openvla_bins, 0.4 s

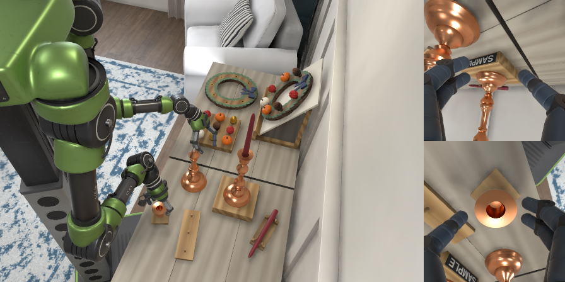R -206 258 1329, -5 64 76, -78 -50 37, 69, tips 0 -44 145, 12 43 147, -12 43 147. L -21 26 1489, 26 92 28, 80 -37 48, 62, tips 0 40 146, 12 -39 146, -12 -39 147. Base. Camera 1279, 5 -65 -76

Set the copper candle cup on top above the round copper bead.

127 141 143 128 128 128 141 128 128 128 128 128 128 128 128 128 128 128 128 128 128 128 125 128 128 128 128 128 128 128 128 128 128 128 128
